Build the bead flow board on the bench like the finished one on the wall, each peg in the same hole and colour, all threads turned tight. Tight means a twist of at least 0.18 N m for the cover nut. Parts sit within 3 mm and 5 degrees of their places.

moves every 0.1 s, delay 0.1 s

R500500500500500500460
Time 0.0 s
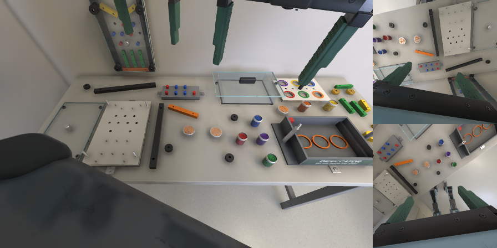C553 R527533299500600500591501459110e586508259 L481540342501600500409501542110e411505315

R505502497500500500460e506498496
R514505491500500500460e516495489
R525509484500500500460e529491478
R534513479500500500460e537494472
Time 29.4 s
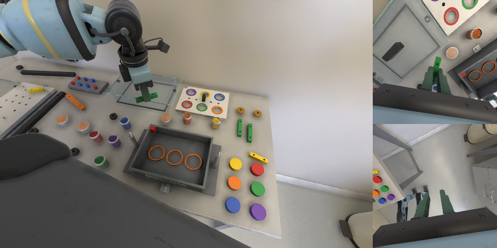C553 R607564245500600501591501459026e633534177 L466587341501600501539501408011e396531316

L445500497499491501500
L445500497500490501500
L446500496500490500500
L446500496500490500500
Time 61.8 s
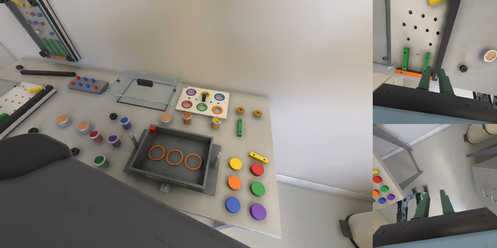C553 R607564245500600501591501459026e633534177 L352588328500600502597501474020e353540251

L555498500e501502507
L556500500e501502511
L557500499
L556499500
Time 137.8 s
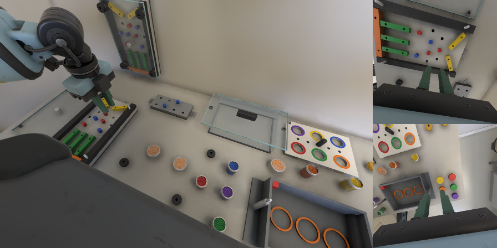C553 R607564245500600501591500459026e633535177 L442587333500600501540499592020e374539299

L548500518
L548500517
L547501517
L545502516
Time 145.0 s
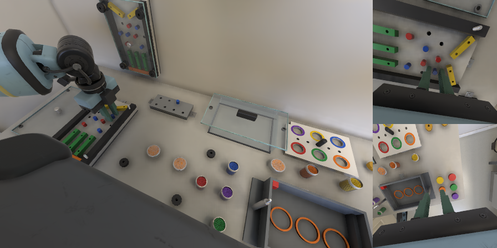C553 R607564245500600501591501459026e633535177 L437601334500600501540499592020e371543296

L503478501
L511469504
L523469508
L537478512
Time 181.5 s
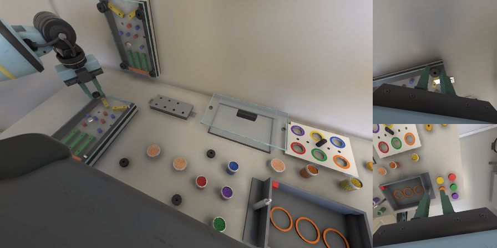C553 R607564245500600501591501459026e633535177 L419596355500600501585499552025e371546295

L500500500500560500500
L500500500500560500500
L500500500500560500500
L500500500500559500500
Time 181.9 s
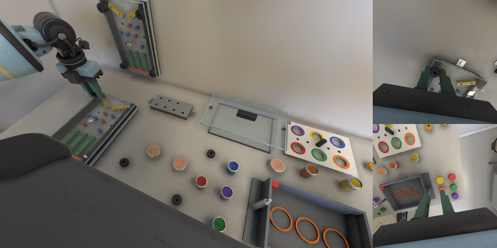C553 R607564245500600501591501459026e633535177 L419596355500600501595500468025e371546295

L500500500500559500500e500496501
L500500500501560500500
L500500500501560500500
L500500500500560501500
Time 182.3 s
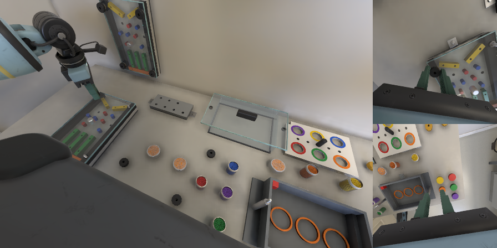C553 R607564245500600501591501459026e633535177 L419596355501600501536501407025e370545295

L500500500500560501500
L500500500500560500500
L500500500500559500500
L500500500500559500500
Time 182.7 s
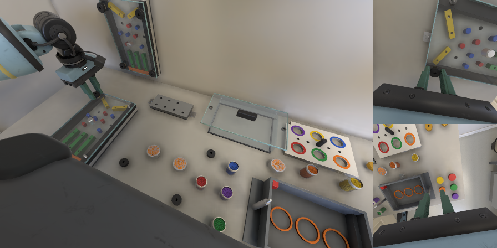C553 R607564245500600501591501459026e633535177 L419596355500600501451501413024e371545295

L500500500500560500500
L500500500500560500500
L500500500500560500500
L500500500500560500500
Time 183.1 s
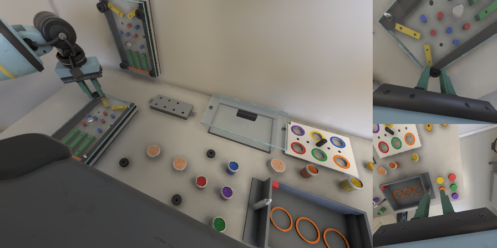C553 R607564245500600501591501459026e633535177 L419596355500600501402500482024e371546295

L500500500500557500500e498496498
L500500500500537500500
L500500500500515500500
hold
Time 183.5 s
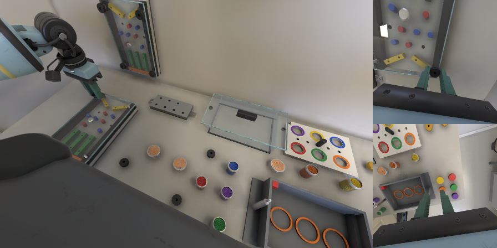C553 R607564245500600501591501459026e633535177 L419596355500600501410500544024e371545295

hold
L500500500500500500510
L500500500500500500508
hold
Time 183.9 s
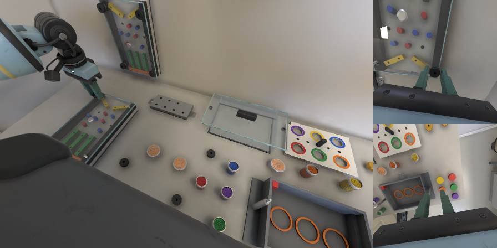C553 R607564245500600501591501459026e633535177 L419596355500600501412500547033e371545295

hold
L500500500500497500500
L500500500500479500500
L500500500500458500500
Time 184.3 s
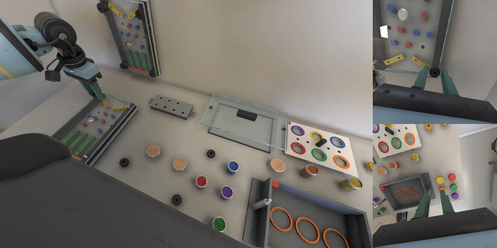C553 R607564245500600501591501459026e633535177 L419596355500600501409500542032e371545295

L500500500500446500500
L500500500500444500500
L500500500500444500500
L500500500500444500500
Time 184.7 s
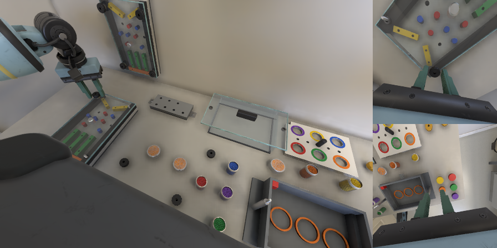C553 R607564245500600501591501459026e633535177 L419596355500600501406500467032e371545295

L500500500500443500500
L500500500500443500500
L500500500500444500500
L500500500500444500500e498497498
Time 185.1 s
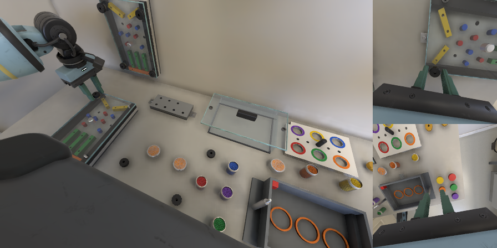C553 R607564245500600501591501459026e633535177 L419596355500600501461501408032e371546295

L500500500501444500500
L500499500501444500500
L500500500500444499500
L500500500500443499500
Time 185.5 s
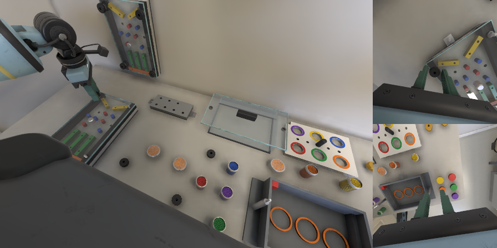C553 R607564245500600501591501459026e633535177 L419596355500600501541501409032e371545295

L500501500500443500500
L500500500500444500500
L500500500500444500500
L500500500500446500500
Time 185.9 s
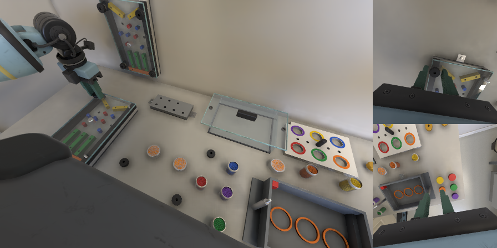C553 R607564245500600501591501459026e633535177 L419596355500600502591500459032e371546295

L500500500500464500500
hold
L500500500500498500500
hold
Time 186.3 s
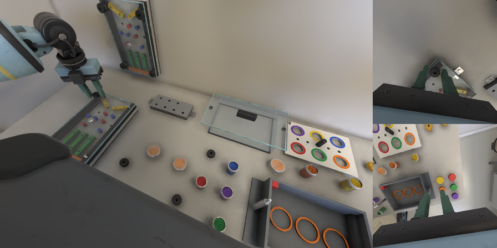C553 R607564245500600501591501459026e633535177 L419596355500600502599500511032e371546295

L500500500500500500483
hold
hold
hold
L500500500500503500500
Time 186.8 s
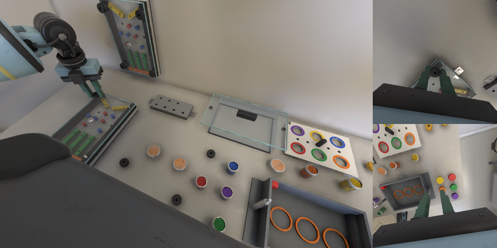C553 R607564245500600501591501459026e633535177 L419596355500600502599500511025e371546295

L500500500500521500500e500496501
L500500500500543500500
L500500500500554500500
L500500500500556500500
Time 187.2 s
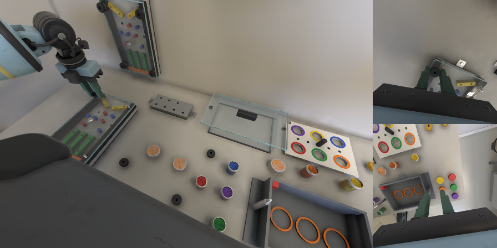C553 R607564245500600501591501459026e633535177 L419596355500600501595500470025e370545295

L500500500500557500500
L500500500500557500500
L500500500500557501500
L500500500500557501500
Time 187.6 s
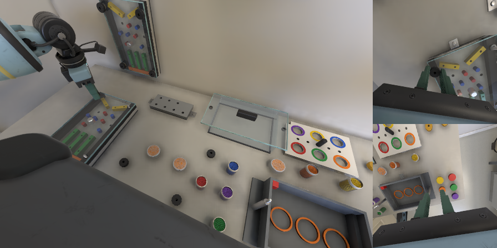C553 R607564245500600501591501459026e633535177 L419596355500600501542501409025e371545295

L500500500500557500500
L500500500500557500500
L500500500500557500500e499498499
L500500500500555500500
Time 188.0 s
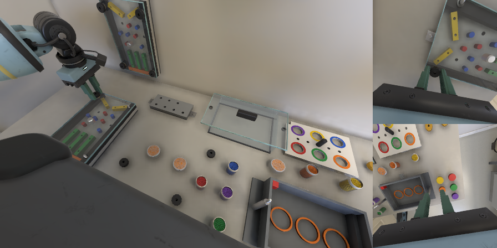C553 R607564245500600501591501459026e633535177 L419596355500600501460501408025e371546295

L500500500500548500500
L500500500500540500500
L500500500500532500500
L500500499500525500500
